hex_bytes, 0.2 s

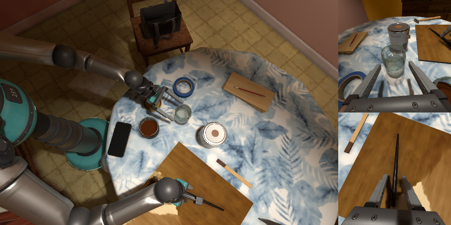R 100 759 -106, 39 91 -18, -41 0 -91, 40. L 55 724 240, 76 52 -38, -44 0 -90, 80. Camera 1563, 3 95 30, 100 -3 0

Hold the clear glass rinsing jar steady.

80180189C8008008007FE7F77FE8EE800800800000
